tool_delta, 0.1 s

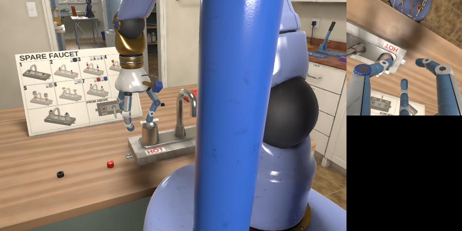R -106 306 651, -1 100 1, -95 0 -31, 57, tips 0 -37 147, 32 18 147, -31 18 147. Base. Camera 1290, 0 41 91, 100 1 0

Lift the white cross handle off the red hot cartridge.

R480459486501501483500t500501500i500500500m500500500
